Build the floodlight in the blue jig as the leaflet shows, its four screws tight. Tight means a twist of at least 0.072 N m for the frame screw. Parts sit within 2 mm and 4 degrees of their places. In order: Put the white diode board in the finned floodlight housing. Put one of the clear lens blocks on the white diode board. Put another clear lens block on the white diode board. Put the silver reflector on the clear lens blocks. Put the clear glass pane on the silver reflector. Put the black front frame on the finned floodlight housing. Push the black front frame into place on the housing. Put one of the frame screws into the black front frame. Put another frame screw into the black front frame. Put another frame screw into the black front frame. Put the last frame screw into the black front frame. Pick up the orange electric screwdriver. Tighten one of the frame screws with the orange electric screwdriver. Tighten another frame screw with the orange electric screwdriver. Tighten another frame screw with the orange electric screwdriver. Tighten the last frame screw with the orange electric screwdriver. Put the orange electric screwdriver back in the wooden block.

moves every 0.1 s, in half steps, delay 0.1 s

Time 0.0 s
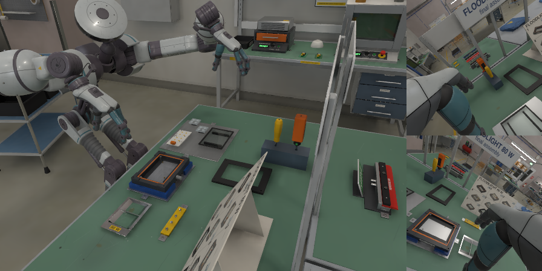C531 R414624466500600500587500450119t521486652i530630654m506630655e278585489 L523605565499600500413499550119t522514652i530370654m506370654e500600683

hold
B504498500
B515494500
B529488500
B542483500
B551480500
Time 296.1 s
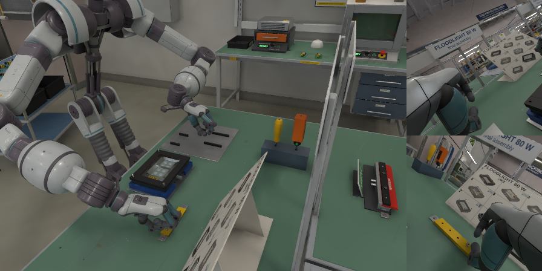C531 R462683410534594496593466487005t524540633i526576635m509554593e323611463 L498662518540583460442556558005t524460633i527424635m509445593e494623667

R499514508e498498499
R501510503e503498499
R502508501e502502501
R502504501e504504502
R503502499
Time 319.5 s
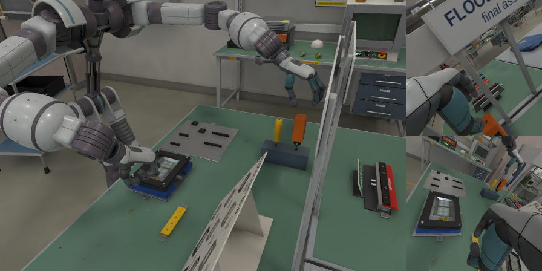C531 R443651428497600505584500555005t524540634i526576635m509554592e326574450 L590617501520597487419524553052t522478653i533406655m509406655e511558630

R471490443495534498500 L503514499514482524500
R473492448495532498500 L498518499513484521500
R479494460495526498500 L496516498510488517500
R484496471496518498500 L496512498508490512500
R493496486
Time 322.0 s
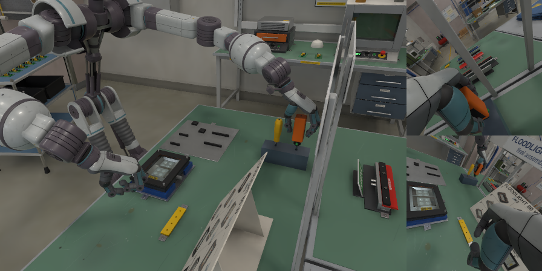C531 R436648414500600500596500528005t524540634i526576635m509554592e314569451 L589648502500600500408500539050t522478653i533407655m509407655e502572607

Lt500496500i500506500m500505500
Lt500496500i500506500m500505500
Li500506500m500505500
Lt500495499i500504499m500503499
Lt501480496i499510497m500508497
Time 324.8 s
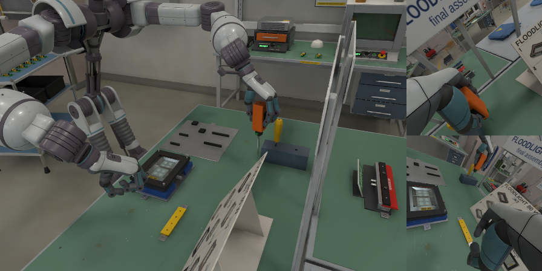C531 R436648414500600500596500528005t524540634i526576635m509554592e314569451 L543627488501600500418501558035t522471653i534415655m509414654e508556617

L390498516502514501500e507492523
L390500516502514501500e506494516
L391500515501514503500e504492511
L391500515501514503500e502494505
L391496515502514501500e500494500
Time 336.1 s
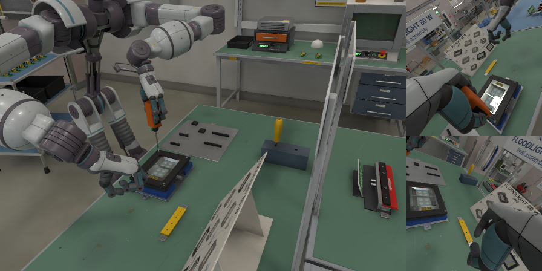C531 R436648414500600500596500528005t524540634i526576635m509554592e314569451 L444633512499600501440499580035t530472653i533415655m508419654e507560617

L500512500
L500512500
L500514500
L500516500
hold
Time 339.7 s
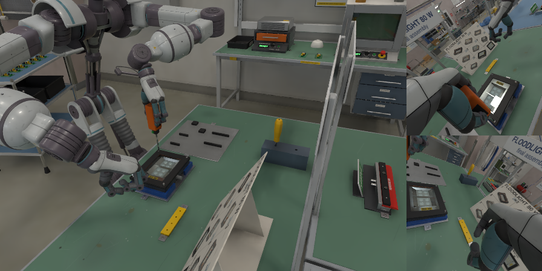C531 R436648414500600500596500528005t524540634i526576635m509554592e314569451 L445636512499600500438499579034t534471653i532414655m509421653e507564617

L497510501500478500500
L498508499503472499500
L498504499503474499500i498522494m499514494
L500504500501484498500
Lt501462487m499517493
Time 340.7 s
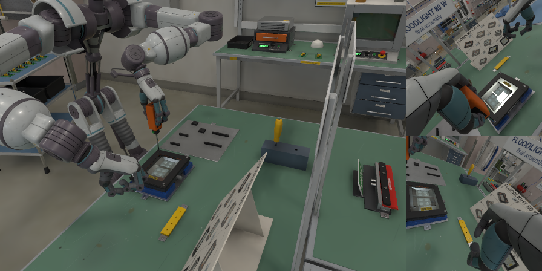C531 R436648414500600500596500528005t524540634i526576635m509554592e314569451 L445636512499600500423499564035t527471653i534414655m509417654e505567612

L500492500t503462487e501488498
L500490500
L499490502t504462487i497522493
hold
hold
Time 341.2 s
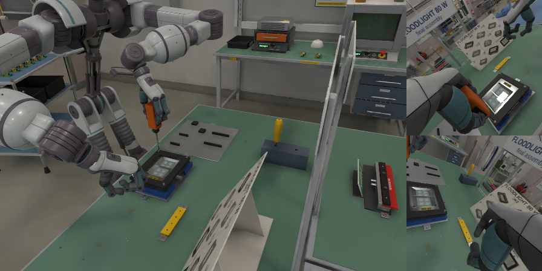C531 R436648414500600500596500528005t524540634i526576635m509554592e314569451 L445634512499600500423499564035t529471653i533414655m509418654e505565611

hold
hold
L494488489500502500500
L487478475500504500500t503462487
L476480452500508500500e483488460
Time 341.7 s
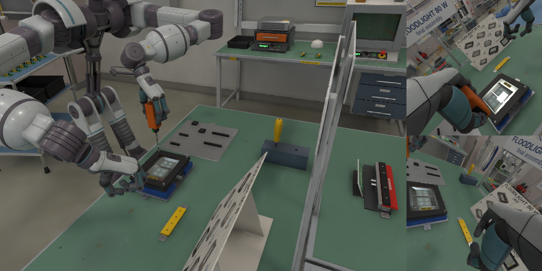C531 R436648414500600500596500528005t524540634i526576635m509554592e314569451 L444633511499600501424499565035t531471653i533414655m509419653e505564611

L467490433500510500500e472492444
L459496416500512500500e463498431
L455494405500514500500e458498428
L454496403500516500500
L455494405498516499500e452544437
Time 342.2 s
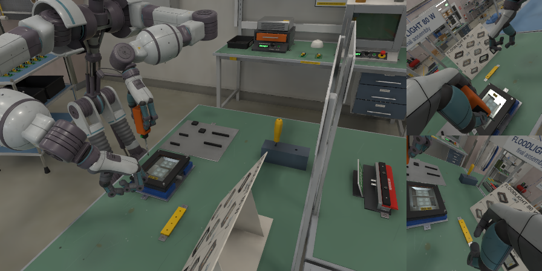C531 R436648414500600500596500528005t524540634i526576635m509554592e314569451 L436631493499600502430498572034t533472653i532414655m509420653e497563595

L458498413497514501500e450578449
L464502425497512501500e456566456
L476502446496510498500
L483506468
L493504486497502501500
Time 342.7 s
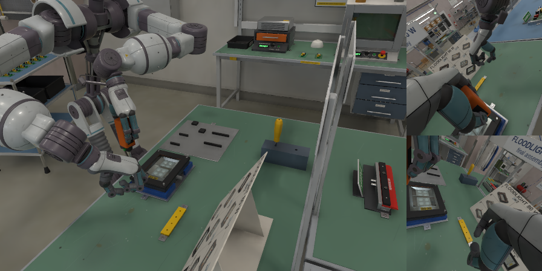C531 R436648414500600500596500528005t524540634i526576635m509554592e314569451 L426630471500600502439499580034t534472653i532414655m509420653e485574581

hold
hold
L501498503
hold
hold
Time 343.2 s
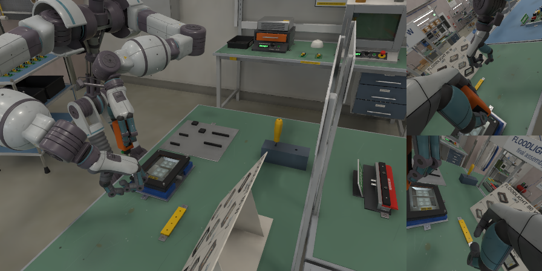C531 R436648414500600500596500528005t524540634i526576635m509554592e314569451 L425631470499600501440499580034t534472653i532414655m509420653e484575580

L502502501
L504506502
L504508502
L502506501
hold
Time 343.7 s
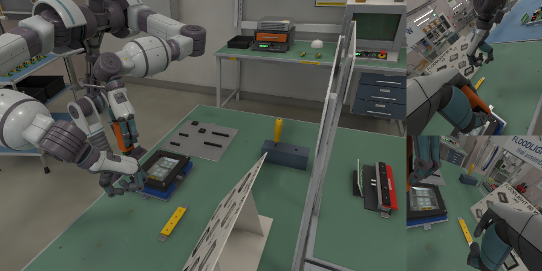C531 R436648414500600500596500528005t524540634i526576635m509554592e314569451 L426633470499600501440499580034t534472653i532414655m509420653e484576581

hold
hold
L498500499
L500506500
L500512500
L500512500
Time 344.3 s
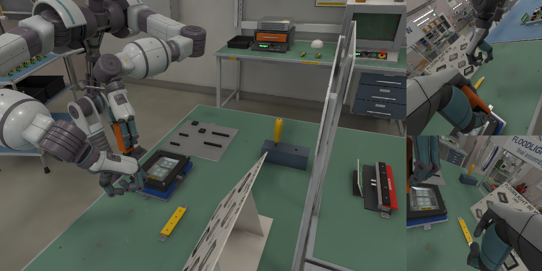C531 R436648414500600500596500528005t524540634i526576635m509554592e314569451 L426634470500600501440499580034t534472653i532414655m509420653e484576581

L499512502
L499514502
L500516500
L500516500
L502518501
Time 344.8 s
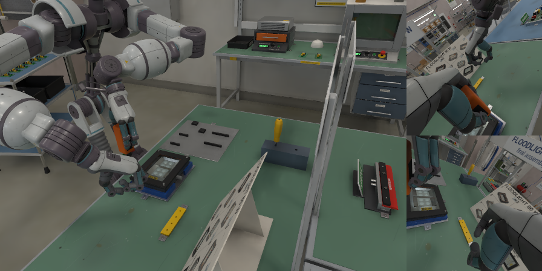C531 R436648414500600500596500528005t524540634i526576635m509554592e314569451 L425635470499600500440500580034t534472653i532414655m509421652e484578581

hold
Lt492462487i499522494m499512495
hold
hold
L503518499
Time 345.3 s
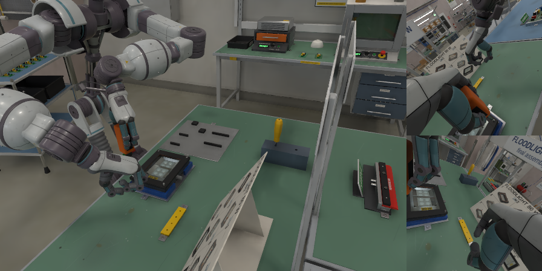C531 R436648414500600500596500528005t524540634i526576635m509554592e314569451 L425635470499600500440500580035t529472653i533415655m509418653e484578581

Lt500462487i498521494m499516494
Lt498462487m499515495
hold
L502518501
hold
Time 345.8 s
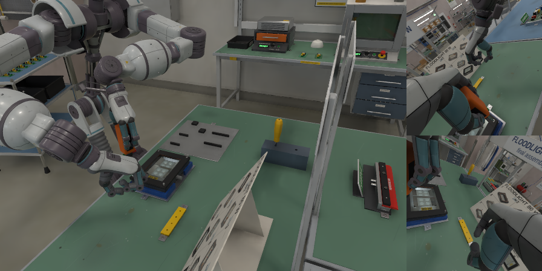C531 R436648414500600500596500528005t524540634i526576635m509554592e314569451 L425635470499600500440500580035t526472653i533415655m508417653e484578581

hold
hold
L500518500
hold
hold
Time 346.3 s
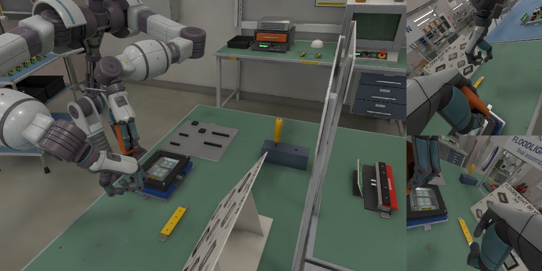C531 R436648414500600500596500528005t524540634i526576635m509554592e314569451 L425636470499600500440500580035t526472653i533415655m508417653e484578581

L502518501
hold
L502518501
hold
hold
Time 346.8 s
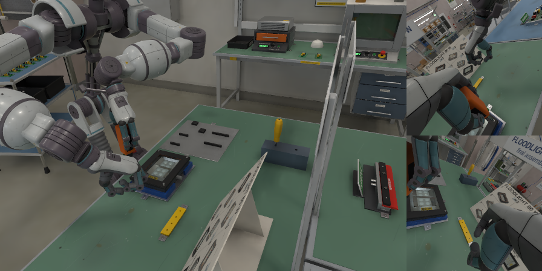C531 R436648414500600500596500528005t524540634i526576635m509554592e314569451 L425636470499600500440500580035t526472653i533415655m508417653e484578581

L502520501
hold
L498518499
hold
L496518498503504499500
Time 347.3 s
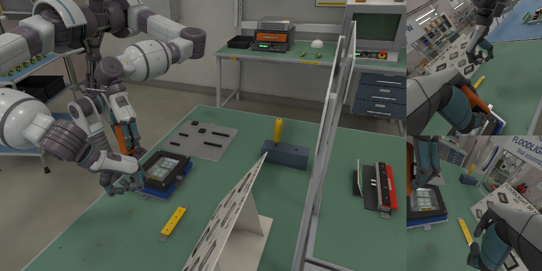C531 R436648414500600500596500528005t524540634i526576635m509554592e314569451 L426636470499600500439500579034t532471653i532414655m508420653e484579581

hold
hold
L500516500502496501500
L500512500502488501500
L500508500502484501500
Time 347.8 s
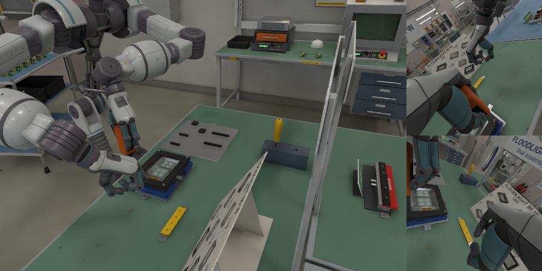C531 R436648414500600500596500528005t524540634i526576635m509554592e314569451 L425636470499600500437500577034t531471653i533414655m508419653e483579580

L500506500503484499500
L500506500503490499500t498462488m500515494
hold
L500506500500500500500
hold
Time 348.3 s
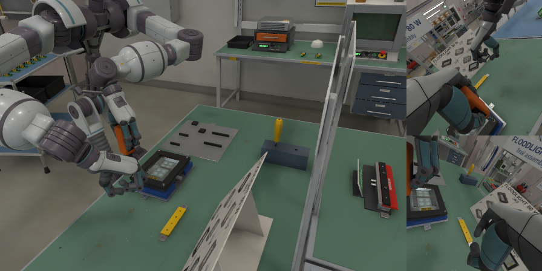C531 R436648414500600500596500528005t524540634i526576635m509554592e314569451 L425636470500600501430499571035t528472653i533415655m508418654e481580578

Lt501462487
hold
L500506500502498501500
L502506501502496501500
hold
L499506502500498500500t502461487
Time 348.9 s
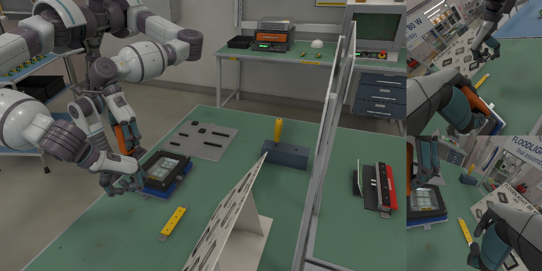C531 R436648414500600500596500528005t524540634i526576635m509554592e314569451 L425636470499600501429499570035t528472653i533415655m508418654e480580578

hold
hold
L502502501
L500500500t503461487
L500496500
L500492500
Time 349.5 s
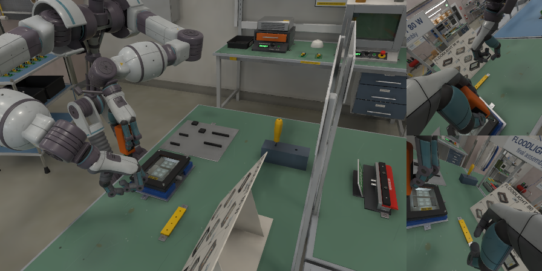C531 R436648414500600500596500528005t524540634i526576635m509554592e314569451 L425636470500600500428499570035t529471653i534414655m508418654e480580578

L500490500
L499490502
Le502490501
Lt503462487m499516493
hold
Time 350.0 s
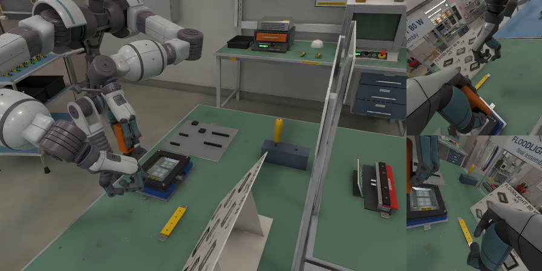C531 R436648414500600500596500528005t524540634i526576635m509554592e314569451 L425634470499600501428499570035t530471653i534414655m508418654e480579578

L500500500
L503496499
L511488496500502500500
L522480490500504500500
L545480478500506500500
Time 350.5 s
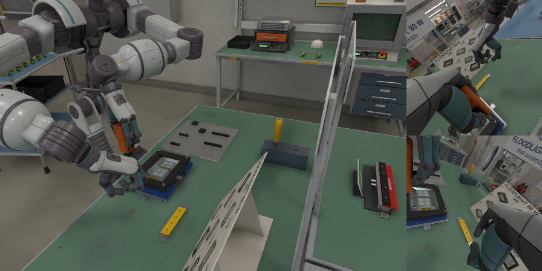C531 R436648414500600500596500528005t524540634i526576635m509554592e314569451 L426633469500600501429499570035t531471653i533414655m508419653e481578578

L566488470500510500500e519486517
L584494463500512500500e523486521
L595494459499514502500e521488521
L588496460499512502500e517492516
L574496467499510502500t503461487i497523494m500515494e512494512
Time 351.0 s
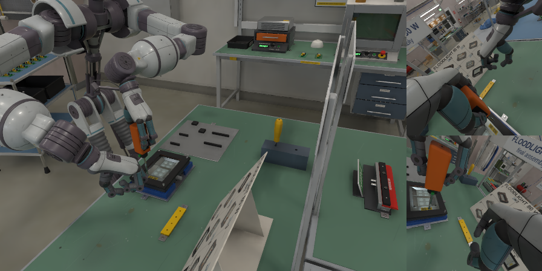C531 R436648414500600500596500528005t524540634i526576635m509554592e314569451 L444631461500600502435499576035t531471653i533414655m508419653e485574582

L551502479498508499500e507500508
L533504486e504502506
L514504493498502499500
hold
Lt499463487i499524492
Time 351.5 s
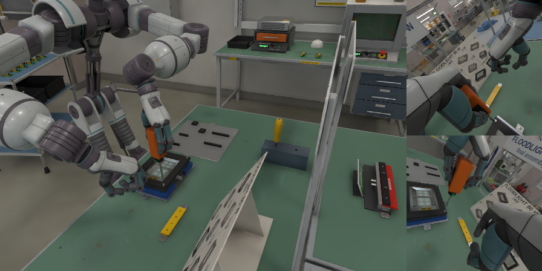C531 R436648414500600500596500528005t524540634i526576635m509554592e314569451 L456631456499600501440499580034t534470653i532413655m509419653e487574584

hold
hold
L498500499
L497504497
L497506497
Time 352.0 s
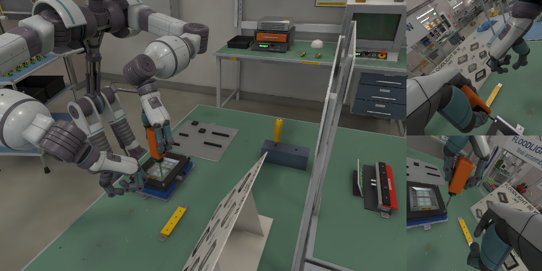C531 R436648414500600500596500528005t524540634i526576635m509554592e314569451 L456632456500600501440499580034t534471653i533413655m509419653e487574584

L498504499
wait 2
L502498501
hold
L501498503
L501498503
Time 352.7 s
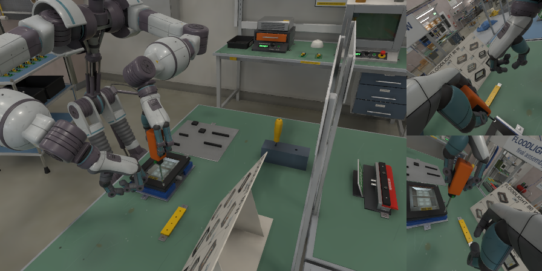C531 R436648414500600500596500528005t524540634i526576635m509554592e314569451 L456633455500600501440499580034t534471653i533413655m509419653e486575583

hold
hold
L500500500t498463487i498524493
L502504501
L502508501
L502512501
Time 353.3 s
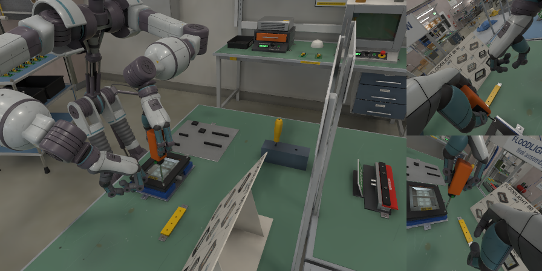C531 R436648414500600500596500528005t524540634i526576635m509554592e314569451 L457633456500600501440499580034t534471653i533413655m509419653e486575584

L499512502
L499512502
L499516502
L500518500
L500518500
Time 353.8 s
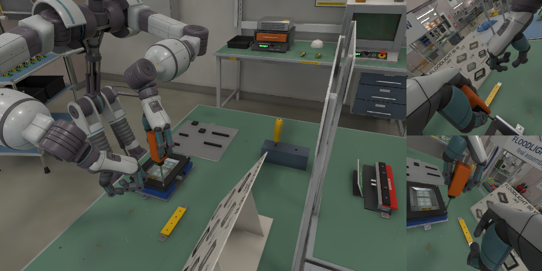C531 R436648414500600500596500528005t524540634i526576635m509554592e314569451 L457635456500600500440500580034t533471653i533414655m509419653e486577584

hold
L502520501
hold
Lt493462487i498523493m499513494
hold
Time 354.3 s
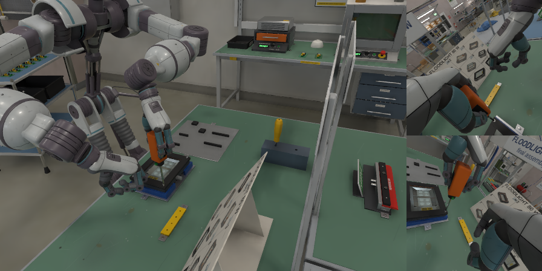C531 R436648414500600500596500528005t524540634i526576635m509554592e314569451 L457635456500600500440500580034t533471653i533414655m509419653e486577584

hold
hold
hold
L500520500t501462487i498522494m500517494
hold
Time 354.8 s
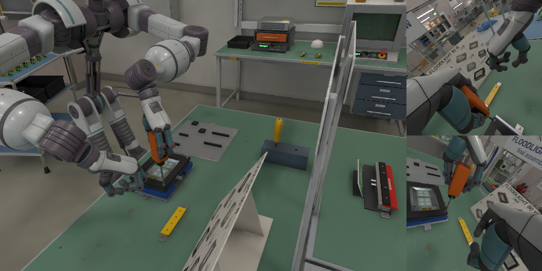C531 R436648414500600500596500528005t524540634i526576635m509554592e314569451 L457635456499600500440499580035t527471653i534414655m508417653e486577584

hold
hold
L502520501t502462487i497522494
hold
hold
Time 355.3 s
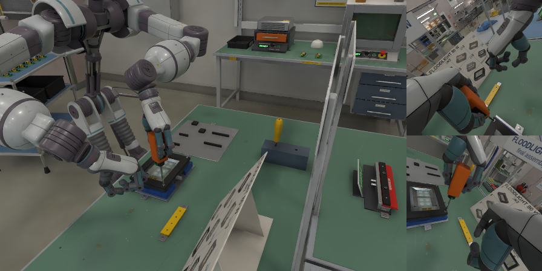C531 R436648414500600500596500528005t524540634i526576635m509554592e314569451 L456636456499600500440500580035t528471653i534414655m509417653e486577584

hold
L500520500t502462487
hold
L502520501
L502522501t503462487
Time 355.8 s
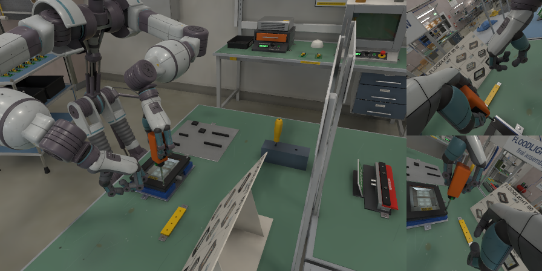C531 R436648414500600500596500528005t524540634i526576635m509554592e314569451 L456636456499600500440500580035t529471653i534414655m509417653e486577584

hold
Lt496462487m499515494
hold
hold
hold
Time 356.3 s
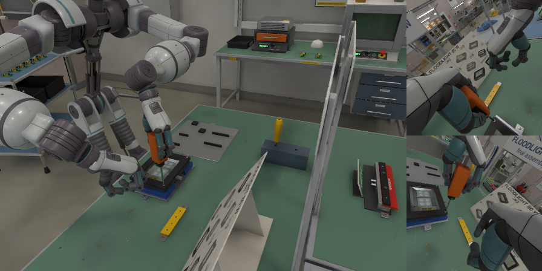C531 R436648414500600500596500528005t524540634i526576635m509554592e314569451 L457636456499600500440500580035t530471653i534414655m509418653e486578584

hold
hold
L496518500502492501500
L497514501502478501500
L498510499503472499500
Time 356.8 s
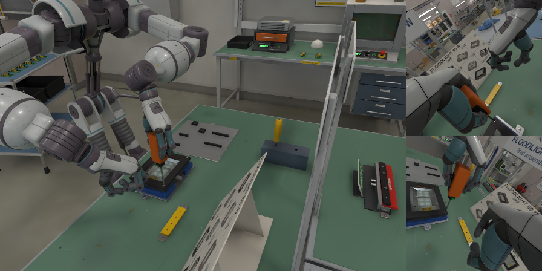C531 R436648414500600500596500528005t524540634i526576635m509554592e314569451 L457636456499600500436499577034t532471653i533414655m509419653e486578583

L498508499503474499500t497462487m499515494
L498508499503484499500
hold
Lt502463488m499518494
hold
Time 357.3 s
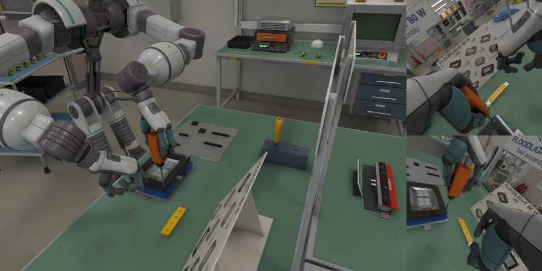C531 R436648414500600500596500528005t524540634i526576635m509554592e314569451 L456636456499600501424499565035t527471653i534414655m509416653e482579580

L502506501
L502504501t503462487m499517493
L502500501
L500498500
L500494500
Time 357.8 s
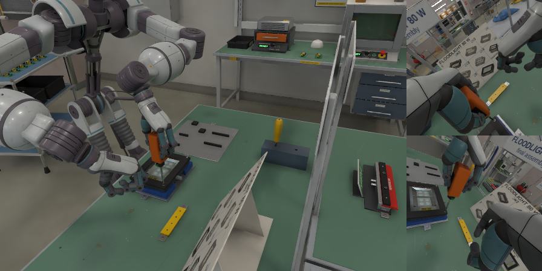C531 R436648414500600500596500528005t524540634i526576635m509554592e314569451 L456636456499600501424499565035t528471653i534414655m509417654e482578580

L499490502t503462487
L499490502
L499494502
L500498500e501494498
Lt503462486i497522493e500494500
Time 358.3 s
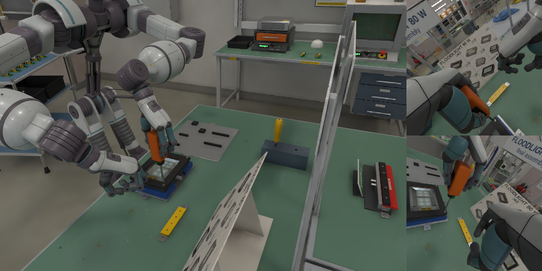C531 R436648414500600500596500528005t524540634i526576635m509554592e314569451 L456634456499600501424499565035t530471653i534414655m509418653e482578580

hold
L502498501
L509490504
L525480507500498500500
L552482512t502462487i497523493
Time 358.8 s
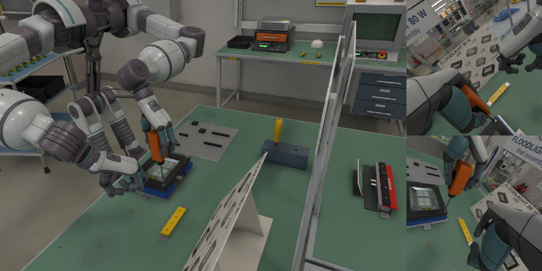C531 R436648414500600500596500528005t524540634i526576635m509554592e314569451 L457634456499600501424499565034t532471653i534414655m509418653e483577580

L573492517499496502500e530492531
L593496522499496502500e535492540
L601496523500496500500e534492541
L606496523500496500500e532494541
L603498524500496500500e530498540
